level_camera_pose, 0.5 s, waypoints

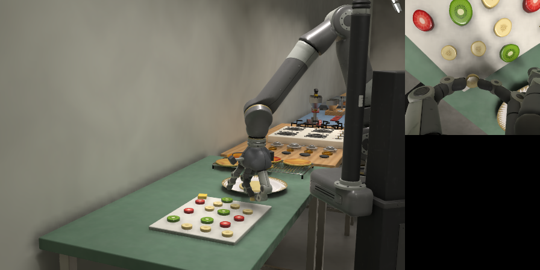R 174 469 1499, -1 100 2, -42 -3 91, 21, tips 0 -24 158, 30 119 162, 0 20 160, -30 119 161. Base. Camera 510, 0 17 99, 100 -1 0
R544617625499600502458497591021t500500500i500500500m500500500r500500500 B500500500

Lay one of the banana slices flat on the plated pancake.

R546614654498600505461494592018t500501500i500502499m500498499r500499501
